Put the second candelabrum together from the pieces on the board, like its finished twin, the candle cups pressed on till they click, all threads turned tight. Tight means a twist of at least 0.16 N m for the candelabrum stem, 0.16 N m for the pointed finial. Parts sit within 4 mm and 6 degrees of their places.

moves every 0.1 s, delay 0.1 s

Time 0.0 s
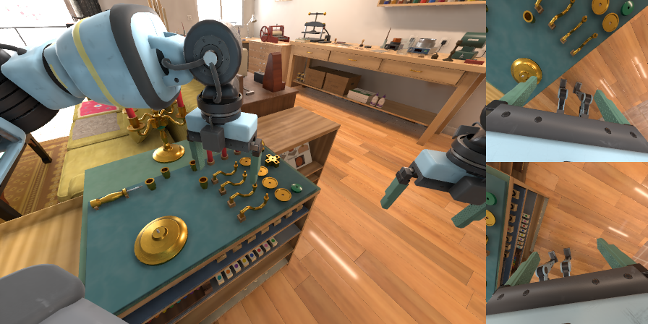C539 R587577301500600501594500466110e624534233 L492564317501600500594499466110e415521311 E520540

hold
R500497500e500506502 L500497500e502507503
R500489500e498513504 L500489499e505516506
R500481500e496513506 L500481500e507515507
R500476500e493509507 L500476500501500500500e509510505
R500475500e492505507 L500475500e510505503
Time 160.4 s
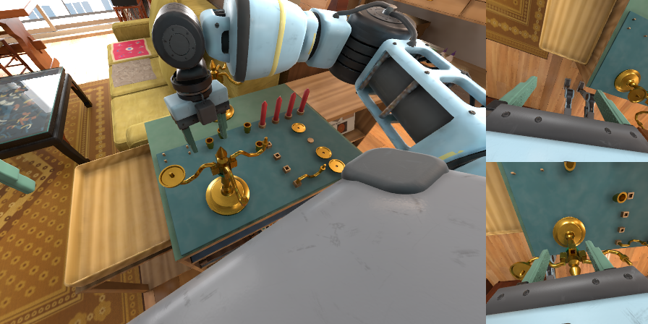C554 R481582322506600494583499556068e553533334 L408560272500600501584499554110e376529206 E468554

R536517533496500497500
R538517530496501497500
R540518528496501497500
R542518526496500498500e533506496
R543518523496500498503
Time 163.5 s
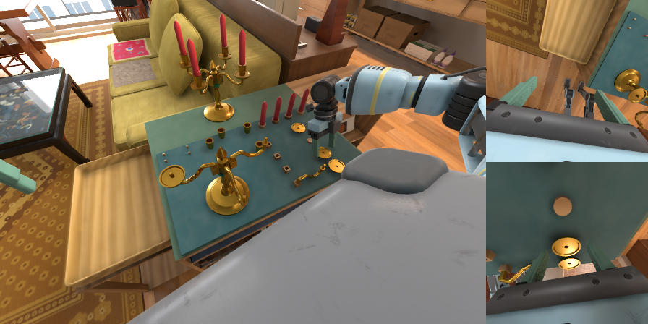C554 R573628353521592467584501555071e611550318 L408560272500600501584499554110e376529206 E468554

hold
R500500500
R500500500500500500474
hold
hold
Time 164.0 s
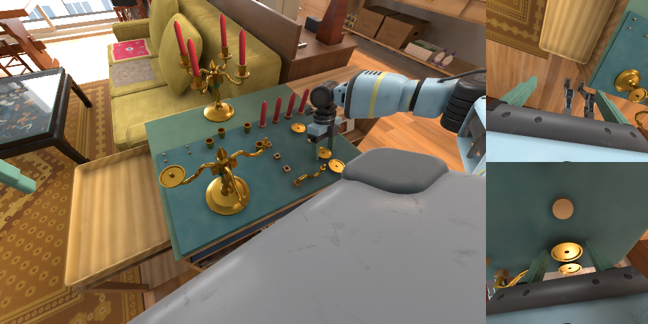C554 R573630352521592467584501555063e611550318 L408560272500600501584499554110e376529206 E468554

hold
hold
hold
R500489500
R499477499
R494465495
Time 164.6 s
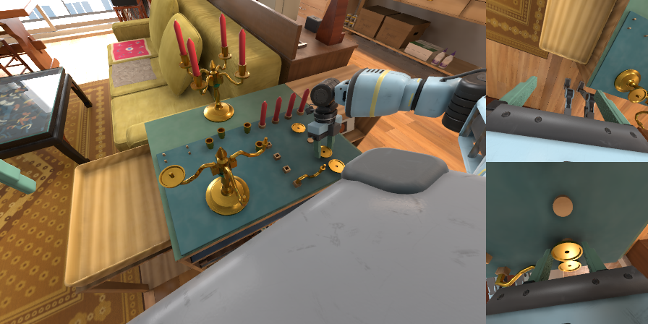C554 R573627352521592467584500555054e611550318 L408560272500600501584499554110e376529205 E468554

R488458490e506486497
R480459482
R472465475
R467472470
R464476467500500501500
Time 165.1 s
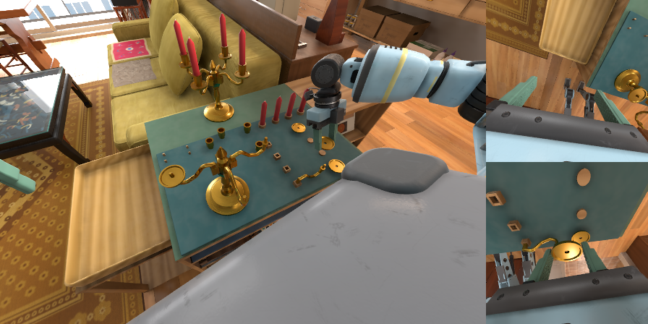C554 R563607343521592467583500555054e614544316 L408560272500600501584499554110e376529206 E468554

R463478467
R462479466
R462479466e482495513
R462479467e480493514
R462479467500500501500e476493515
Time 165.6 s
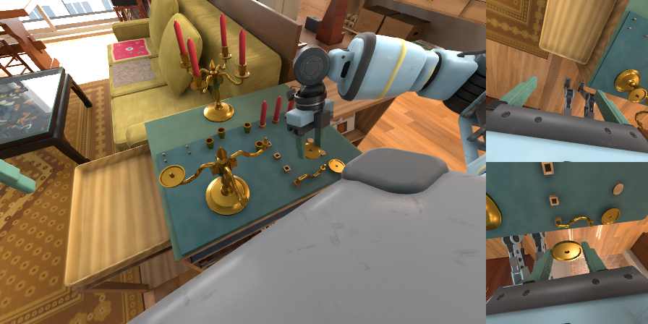C554 R544595324521592468583500555054e608542320 L408560272500600501584499554110e376529206 E468554

R462479466e472493516
R462479466e466493517
R462479466500500500500e465490516
R462478467
R462478466500500501500
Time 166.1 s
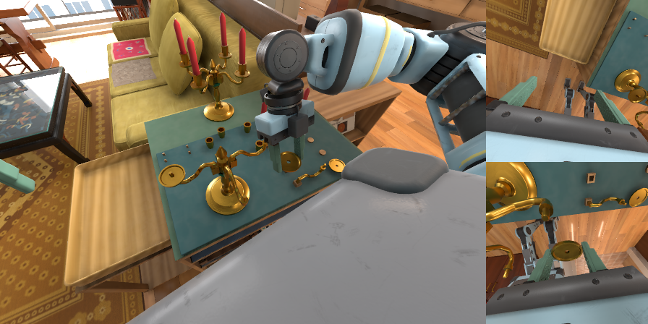C554 R524584306521593469583500555054e592539329 L408560272500600501584499554110e375530206 E468554

R462480466500500501500
R463479467
R464482468500500501500e454485505
R468487470e457486501
R480499481
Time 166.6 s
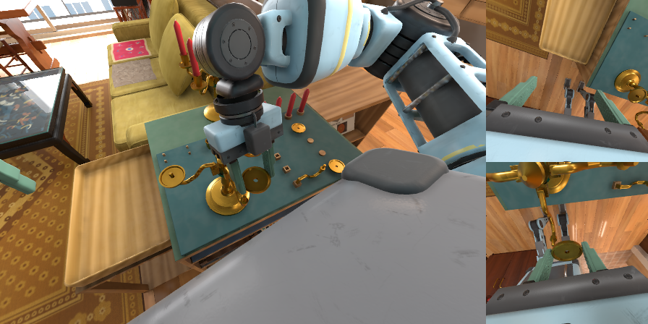C554 R505573288520593470583500556054e567531334 L408560272500600501584499554110e376529205 E468554

R492509494
R499512500
R500507500
R500504500
hold
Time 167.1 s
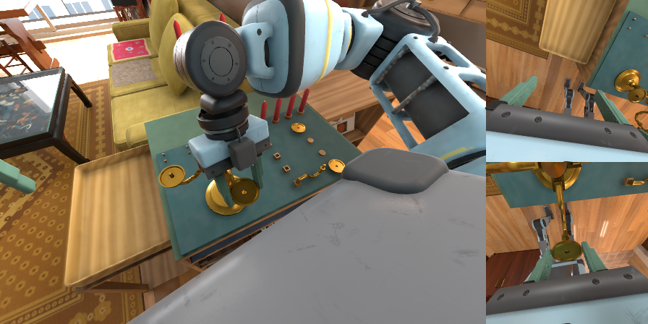C554 R501576284519593469583501555054e560531334 L408560272500600501584499554110e376529206 E468554

hold
R500500500
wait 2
R500504499501500500500
R501509499
R501510499501500500500
R500508500
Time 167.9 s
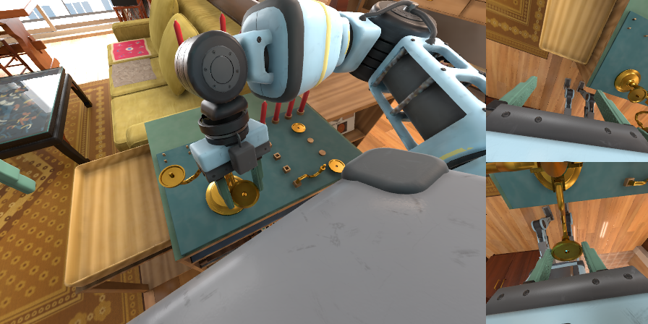C554 R501579284520593470583500555054e560533334 L408560272500600501584499554110e376529206 E468554

R500507500
R500508501
R500509501
R500508500
R500504500
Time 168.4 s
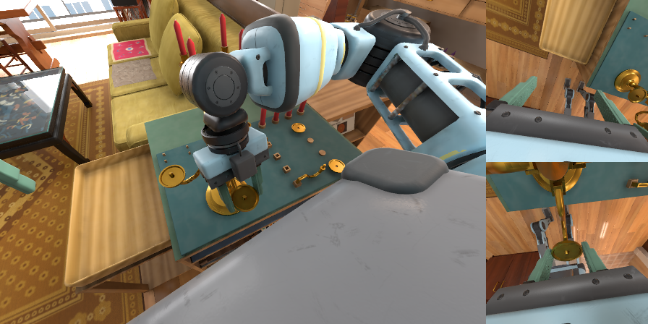C554 R501583284520593470583500555054e560535335 L408560272500600501584499554110e376529206 E468554

R500501500
hold
hold
R500501500500500500514
hold
hold
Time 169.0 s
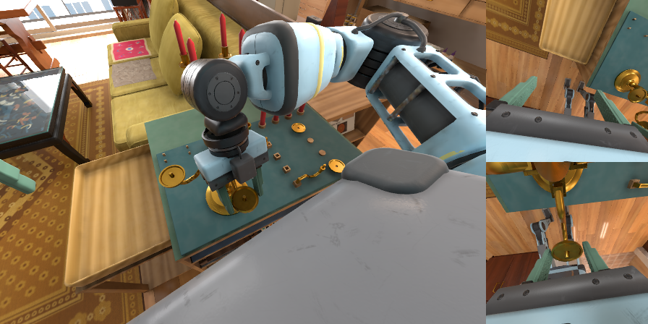C554 R501584284519594470583500555065e560536335 L408560272500600501584499554110e376529206 E468554

hold
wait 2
R500490500
R500480501
R502472506
R507470513501500500500
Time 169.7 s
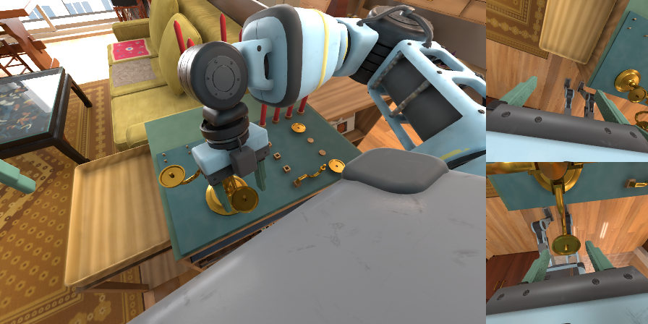C554 R501579285519594471583500555068e560534334 L408560272500600501584499554110e376529206 E468554

R515481527503500502500e527490499
R522495540504500502500e538498498
R526503546504500502500e542503496
R526505546504500502500
R526505545504500503500
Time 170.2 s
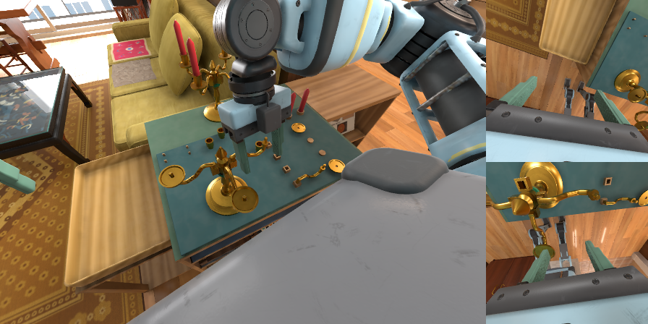C554 R511573303516596476583500555068e575530333 L408560272500600501584499554110e375529205 E468554

R526505546504500503500
R526505547504500502500
R525505546505500502500
R525505546505500503500
R525505546505500503503e523501490
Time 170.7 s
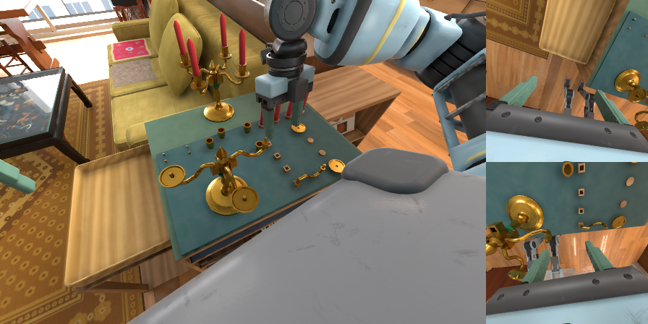C554 R524575328511598483583501555068e593534328 L408560272500600501584499554110e376529205 E468554

R526505546505500502500
R525505546505500502500
R525506546504500502500
R525507546504500503500
R524511545505500503500
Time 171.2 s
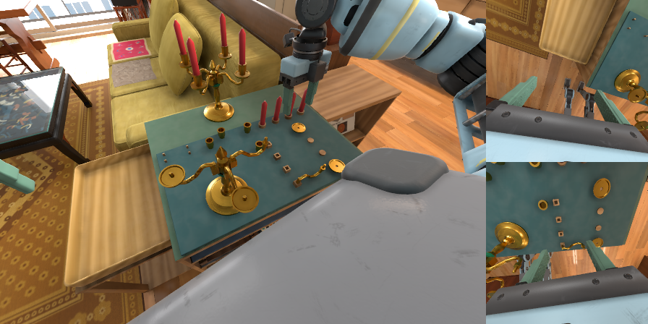C554 R538578353506599490583501555071e603536324 L408559272500600501584499554110e376529206 E468554

R523516543505500502500
R522522541504500502500e502504499
R520528539504500502500e500505500
R517535534504500502500e500507500
R515541528504500502500
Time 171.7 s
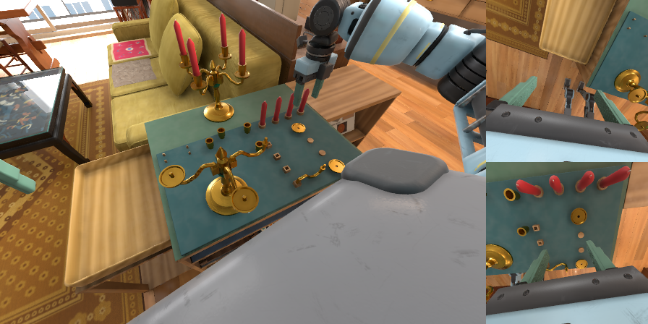C554 R550589375501600497583501555071e605539323 L408560272500600501584499554110e376529206 E468554

R511544522
R508547517502500501500
R504547511
R502544506
R500533502
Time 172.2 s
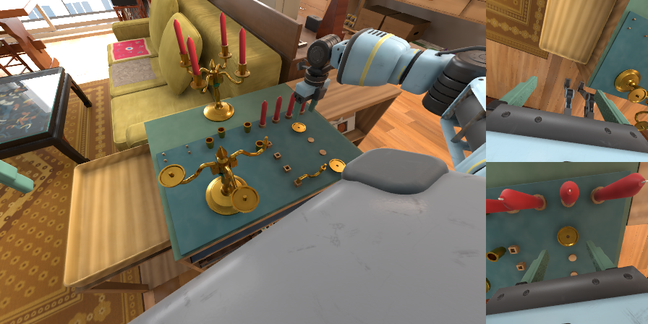C554 R555613385499600500583501555071e603545324 L408559272500600501584499554110e376529206 E468554

R500522501
R500512501
R500508500501500500500
hold
R500502500
